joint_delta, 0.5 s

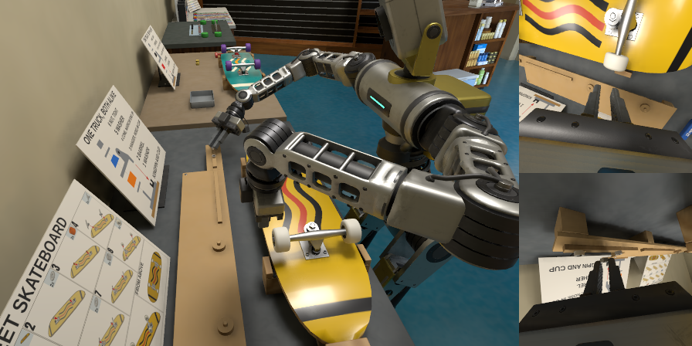R joints 56 78 -79 90 144 -28 103, 512 -353 73, 62 56 -55, -68 73 -2, 12. L joints 106 58 -99 105 -68 80 46, 429 207 205, 0 -30 -95, 0 95 -30, 19. Torso joints 410. Base. Camera 511 703 645, -13 -82 -56, -99 16 -1

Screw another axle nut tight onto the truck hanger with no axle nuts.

R606493468521333378284488 L501500501500501502500500 T499 B500500500
